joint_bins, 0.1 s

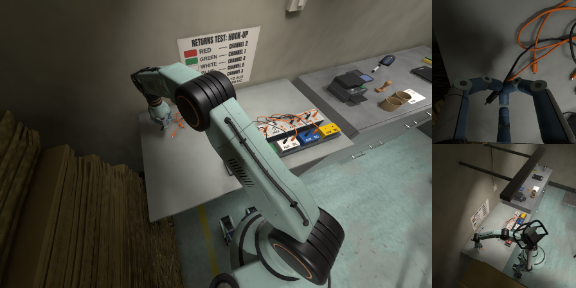R joints -26 49 58 -4 65 141, 574 285 930, 1 0 -100, -40 -92 0, 0, tips 0 -11 133, 3 3 133, -7 4 132. Torso joints 268. Base. Camera 39 189 1503, 51 -17 -85, -31 -95 0

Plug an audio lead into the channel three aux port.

129 121 132 124 127 118 0 128 128 128 128 128 128 128 128 128 128 128 128 128
